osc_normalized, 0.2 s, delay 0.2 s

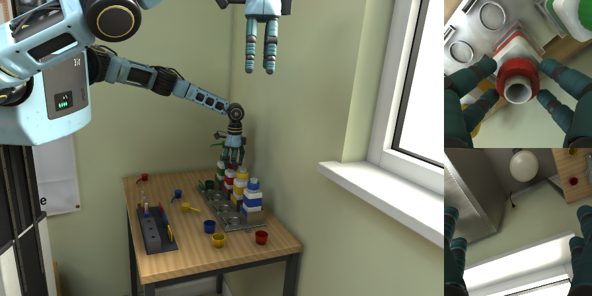R 577 -113 601, 0 0 -100, 0 100 0, 112, tips 19 -66 131, 19 66 131, -19 66 131, -19 -66 131. L 522 503 156, 1 0 -100, 34 94 0, 41, tips 19 29 131, 19 -28 131, -19 -28 131, -19 29 131. Base. Camera 553 -787 642, -6 95 -31, 100 7 4

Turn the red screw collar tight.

[0.000, 0.000, 0.000, 0.000, 0.000, 0.000, -1.00, 0.000, 0.000, 0.000, 0.000, 0.000, 0.000, 0.000, 0.000, 0.000, 0.000, 0.000, 0.000, 0.000, 0.002, -0.001, 0.000, 0.000, 0.000, 0.41, -0.003, -0.013, 0.000, 0.000, 0.013, 0.000, 0.000, 0.017, 0.000, 0.000, -0.012, 0.000, 0.000, 0.000, 0.000]
